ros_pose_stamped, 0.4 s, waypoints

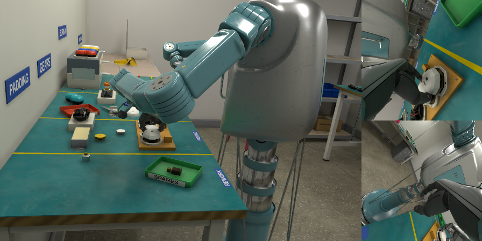R 393 -210 114, -22 32 -92, -94 19 29, 12, tips 17 39 125, 21 88 125, 6 45 63. L 350 190 49, 28 -41 -87, 83 56 1, 21, tips 13 -20 124, 15 -69 125, 7 -44 65. Base. Camera -152 1118 431, 38 -87 -31, -90 -42 9
right_pose: {position: {x: 0.3930, y: -0.2096, z: 0.1140}, orientation: {x: -0.603, y: 0.772, z: 0.200, w: 0.012}}
right_gripper: {position: 0.0121}
right_thumb: {thumb_x: 0.0171, thumb_y: 0.0392, thumb_z: 0.1247}
right_index: {index_x: 0.0209, index_y: 0.0880, index_z: 0.1251}
right_middle: {middle_x: 0.0064, middle_y: 0.0446, middle_z: 0.0626}
left_pose: {position: {x: 0.3502, y: 0.1898, z: 0.0485}, orientation: {x: 0.455, y: 0.853, z: -0.118, w: 0.228}}
left_gripper: {position: 0.0213}
left_thumb: {thumb_x: 0.0134, thumb_y: -0.0201, thumb_z: 0.1242}
left_index: {index_x: 0.0152, index_y: -0.0685, index_z: 0.1255}
left_middle: {middle_x: 0.0068, middle_y: -0.0443, middle_z: 0.0646}
base: {forward: 0.0000, left: 0.0000, turn_left: 0.000}

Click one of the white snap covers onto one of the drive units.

right_pose: {position: {x: 0.3933, y: -0.2088, z: 0.1139}, orientation: {x: -0.606, y: 0.770, z: 0.200, w: 0.011}}
right_gripper: {position: 0.0114}
right_thumb: {thumb_x: 0.0177, thumb_y: 0.0392, thumb_z: 0.1251}
right_index: {index_x: 0.0208, index_y: 0.0881, index_z: 0.1250}
right_middle: {middle_x: 0.0064, middle_y: 0.0447, middle_z: 0.0625}
left_pose: {position: {x: 0.3497, y: 0.1903, z: 0.0485}, orientation: {x: 0.455, y: 0.853, z: -0.118, w: 0.227}}
left_gripper: {position: 0.0284}
left_thumb: {thumb_x: 0.0128, thumb_y: -0.0150, thumb_z: 0.1244}
left_index: {index_x: 0.0149, index_y: -0.0736, index_z: 0.1258}
left_middle: {middle_x: 0.0068, middle_y: -0.0443, middle_z: 0.0650}
base: {forward: -0.0005, left: 0.0000, turn_left: 0.000}
